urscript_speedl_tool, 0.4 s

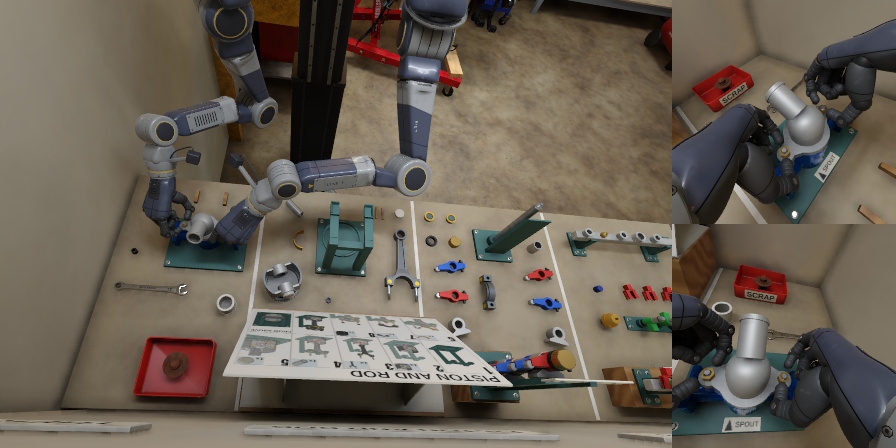R -271 820 391, 33 93 -13, -37 0 -93, 11, tips 17 29 106, 18 66 108, 6 43 73, -10 41 64, -22 39 57. L -179 821 391, -39 89 24, 52 0 85, 11, tips 18 -29 106, 17 -66 108, 7 -43 73, -10 -40 64, -22 -40 57. Base. Camera 1765, 12 88 45, 99 -13 0

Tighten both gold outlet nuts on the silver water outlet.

speedl(in_tool([0.000, 0.001, 0.002, 0.29, 0.00, -0.73]), a=5) # right
rq_move(227) # right
set_thumb([0.000, 0.000, 0.000]) # right
set_index([0.000, -0.003, 0.000]) # right
set_middle([0.000, 0.000, 0.000]) # right
set_ring([0.000, -0.003, 0.004]) # right
set_little([0.001, 0.000, 0.005]) # right
speedl(in_tool([0.001, -0.001, 0.000, 0.35, 0.00, -0.70]), a=5) # left
rq_move(227) # left
set_thumb([0.000, 0.000, 0.000]) # left
set_index([0.000, 0.000, 0.000]) # left
set_middle([0.000, 0.000, 0.000]) # left
set_ring([0.000, 0.000, 0.002]) # left
set_little([0.002, 0.003, 0.005]) # left
set_base([0.000, 0.000, 0.000])
